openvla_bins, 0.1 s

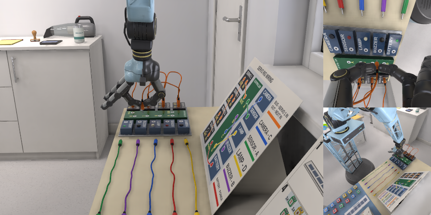R -65 -8 1175, -2 85 53, -100 -1 -2, 4, tips 0 -15 157, 30 124 157, 0 13 160, -30 123 159. Base. Camera 463, -2 -94 -33

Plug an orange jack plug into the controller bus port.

138 123 133 129 114 122 0 128 128 128 128 128 128 128 128 128 128 128 128 128 128 128
